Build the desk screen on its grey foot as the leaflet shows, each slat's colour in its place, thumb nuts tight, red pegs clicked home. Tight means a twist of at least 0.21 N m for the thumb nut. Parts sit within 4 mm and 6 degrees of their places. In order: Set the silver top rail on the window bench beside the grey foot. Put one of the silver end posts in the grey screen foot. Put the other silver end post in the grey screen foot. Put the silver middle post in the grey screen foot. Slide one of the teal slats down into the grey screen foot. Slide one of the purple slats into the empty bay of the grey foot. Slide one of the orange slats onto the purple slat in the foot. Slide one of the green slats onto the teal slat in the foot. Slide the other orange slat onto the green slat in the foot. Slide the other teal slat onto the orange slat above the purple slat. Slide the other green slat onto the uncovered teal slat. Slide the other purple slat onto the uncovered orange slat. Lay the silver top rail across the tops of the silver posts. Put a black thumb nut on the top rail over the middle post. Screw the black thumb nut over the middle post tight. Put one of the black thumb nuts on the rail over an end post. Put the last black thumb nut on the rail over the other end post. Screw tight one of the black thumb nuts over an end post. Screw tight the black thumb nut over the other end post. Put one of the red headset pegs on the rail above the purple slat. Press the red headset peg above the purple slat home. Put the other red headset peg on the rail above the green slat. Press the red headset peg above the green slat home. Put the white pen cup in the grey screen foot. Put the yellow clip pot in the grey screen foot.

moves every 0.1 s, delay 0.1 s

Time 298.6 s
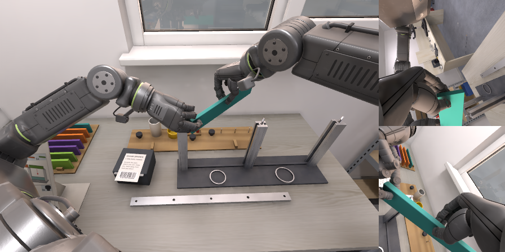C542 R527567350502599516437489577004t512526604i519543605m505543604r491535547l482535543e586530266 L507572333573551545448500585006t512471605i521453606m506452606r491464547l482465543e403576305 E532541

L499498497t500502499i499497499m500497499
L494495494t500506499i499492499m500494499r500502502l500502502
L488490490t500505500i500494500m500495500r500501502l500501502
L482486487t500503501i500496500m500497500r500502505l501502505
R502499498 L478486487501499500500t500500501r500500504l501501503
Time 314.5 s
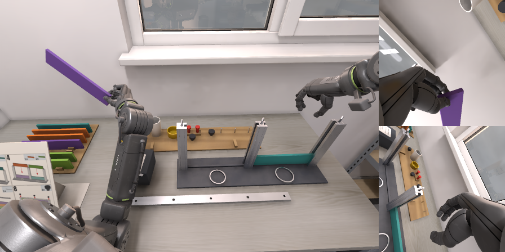C542 R586573349518597518438497579028t512519604i520559605m505559605r491534555l482532550e608539252 L441582377408503539461499408002t513468604i521453605m505453606r492464547l482465543e453627287 E532541

R493434484507481493500e498477492 L572481492504522507500
R493439486507481493500e496480494 L573483491504522506500
R497461492506485494500e496489499 L573486489503523504500
R501487500504489495500 L573488487503523503500
R504508505502494497500 L573491486502524502500e506498507
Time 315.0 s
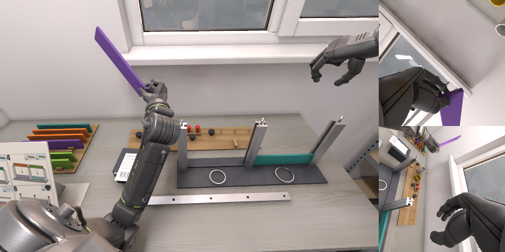C542 R583550345521592533420497560028t512519604i520559605m505559605r491534555l482532550e607531249 L472574375425492565434499424002t513468604i521453605m505453606r492464547l482465543e458627288 E532541

R504515507501497499500 L573492484502525502500
R503512504 L572494482501526501500
L571496480500526500500
L571497478499527499500
L570498477498527499500
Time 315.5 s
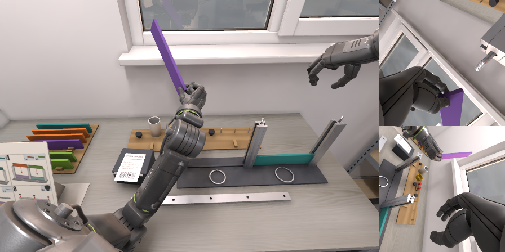C542 R585554347521591535418498557028t512519604i520559605m505559605r491534555l482532550e607533250 L503571368452490587412499452002t513468604i521453605m505453606r492464547l482465543e462627290 E532541

L570500475497528499500e509494511
L569501474496529499500e506493515
L567503471495530499500
L566504469494531499500
L564505466492532500500
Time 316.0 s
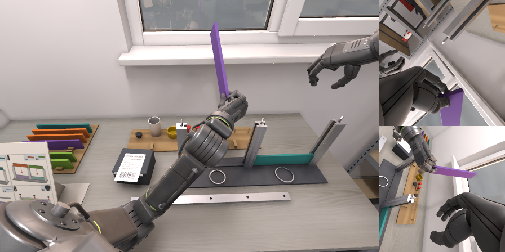C542 R585554347521591535418498557028t512519604i520559605m505559605r491534555l482532550e607533250 L533572358490495599401499490002t513468604i521453605m505453606r492464547l482465543e467625294 E532541

L563506464491532500500
L561507461490533501500
L558507460489533502500
L551507461490532504500
L543507464490529504500e509486519
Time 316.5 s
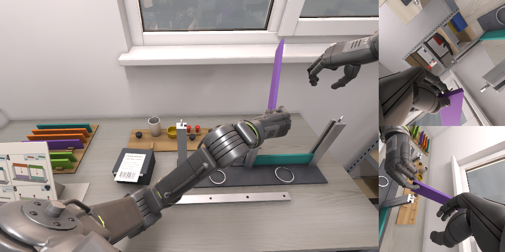C542 R585554347521591535418498557028t512519604i520559605m505559605r491534555l482532550e607533250 L560575342534508594406499534002t513468604i521453605m505453606r492464547l482465543e471620300 E532541

L532506471492523503500
L522504479494516502500
L512502488496510502500
hold
L501500498
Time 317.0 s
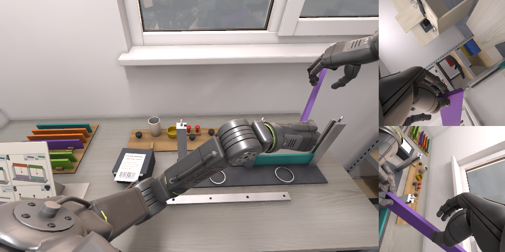C542 R585554347521591535418498557028t512519604i520559605m505559605r491534555l482532550e607533250 L572577332557518580419499558002t513468604i521453605m505453606r492464547l482465543e474616306 E532541

hold
L499499499500500499500
hold
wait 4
R499500500
L499500500t506462475i495521489m498522486
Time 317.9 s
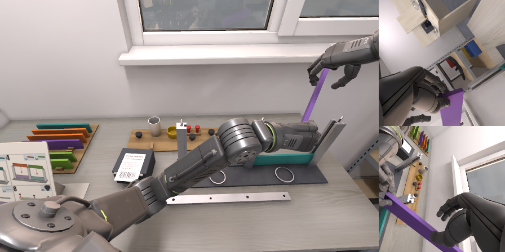C542 R585554347521591535418498557028t512519604i520559605m505559605r491534555l482532550e607533250 L573577332558518579419500559002t513468604i521453605m505453606r492464547l482465543e474616306 E532541

hold
hold
L499499499
L499499499501500500500
hold
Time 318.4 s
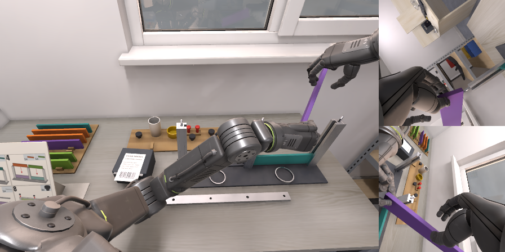C542 R585554348521591535418498557028t512519604i520559605m505559605r491534555l482532550e607533250 L573577332558518579419500559003t512468604i519453605m506453606r492464547l482465543e474616306 E532541

R499503501
R500510504500499499500
R501517507
R503520508500499499500
R503520508
R503518506
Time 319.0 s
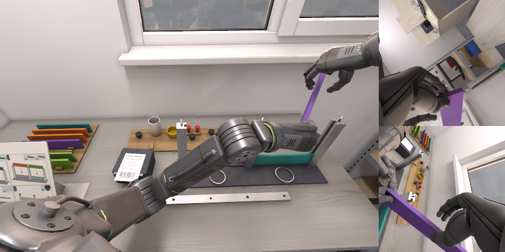C542 R585559350522591535417498556028t512519604i520559605m505559605r491534555l482532550e606536252 L572577332558518580419500559003t512468604i519453605m506453606r492464547l482465543e474616307 E532541

R502514504
R501508502
hold
hold
hold
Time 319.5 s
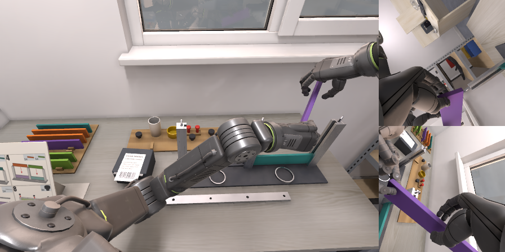C542 R586564352522591535417498556028t512519604i520559605m505559605r491534555l482532550e606539254 L572577332558518580419500559003t512468604i519453605m506453606r492464547l482465543e474616307 E532541

R500500499t500502500i500498500m500497500
Rt500504500i500496500m500495500
Rt500504500
Rt500504500i500496500m500495500
Rt500504500i500496500m500495500
Ri500496500m500495500
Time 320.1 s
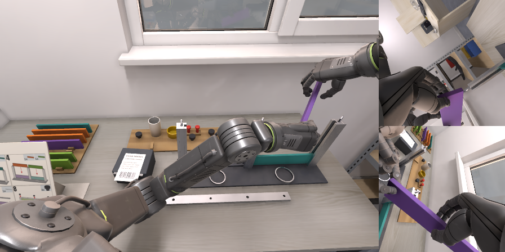C542 R587565352522591535417498556019t513523604i520555605m505554605r491534555l482532550e606539254 L572577332558518580419500559003t512468604i519453605m506453606r492464547l482465543e474616307 E532541

Rt500503500i500496500m500495500
Rt500503500i500496500m500495500
Rt500504500i500496500m500495500
Rt500504500i500496500m500495500
Rt500502500i500496500m500499499
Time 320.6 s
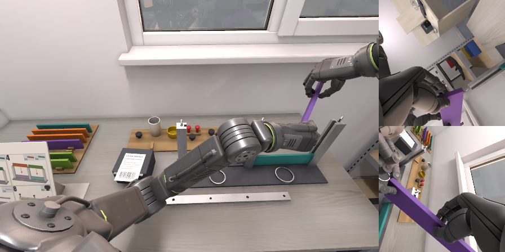C542 R587565352522591535417498556008t513527604i520549605m506548606r491534555l482532550e606539254 L572577332558518580419500559003t512468604i519453605m506453606r492464547l482465543e474616307 E532541

Rt500499500i500495500m500500499
Rt500502500i500499500m500497499
Rt501509497i499497498m499494498
Rt501517494i499495497m499491496r500500497l501501498
Rt502520492i498493496m499491495 Lt507462476m497523485
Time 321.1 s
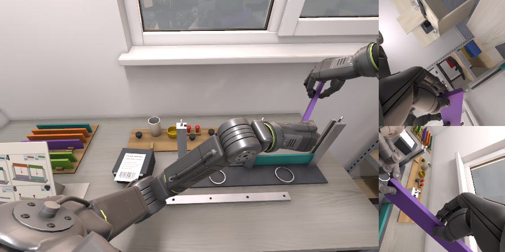C542 R586565352522591535417498556006t513527605i520546605m506546606r491534555l482532550e606539254 L572577332558518580419499559003t512468604i519453605m506453606r492464547l482465543e474615307 E532541

Rm499490495
Rt502518493i498493497r500500498l500500498
Rr500500498 Lt503479491i498511496m499512494
Rr500500498l500500498 L500499499t500499500i500501500m500501500
Lt500501500i500499500m500499500
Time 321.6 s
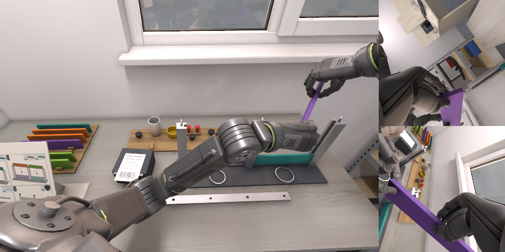C542 R587565352522591535417498556004t513529604i519546605m505546605r492534551l482533546e606539254 L572577332558518580419499559003t512469605i519453605m507453606r492464547l482465543e474615307 E532541

Rr500500498l500501498 Lt500501500i500498500m499498500
Lt500501499i500498499m499498499
Lt500501499i500497499m500497499
Rt502517494r500501498l500501498 L497499496t500506499i500494500m500494499r500500502l500501503
L492497489t500505500m500495500r500501503
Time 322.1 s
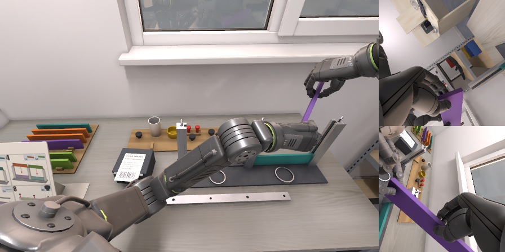C542 R587565352522591535417498556004t513529604i519546605m505546605r492534549l482534544e606539254 L573577332558517580419500559010t512472604i519450605m506450605r492464547l482465543e474615307 E532541

L486496482t500503500i501497501r500502504l500502505
L482494476r500501505
L478493485499499501500m499500500r500500503l500500503
Rt501517493r500501499 L473492505498496501500r500500503l501500501
L466492527497493502500l501500501e480495510
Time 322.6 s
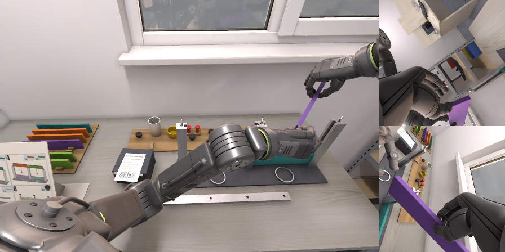C542 R587565352522591535417498556004t513529604i519547605m505545605r492535548l482535543e606539254 L566575326558518580419500559018t512476604i520446606m505445605r492466553l481467548e472617305 E532541

L459492544497491502500r500500502l501500501e474492513
R495500500500501501500 L454493550496488502500
R488501500500504502500 L450494552496486502500r500500501l500500501
R476503500499509504500 L448497550497484502500
R465505501499515507500e495491502 L445499549497482502500e467494503
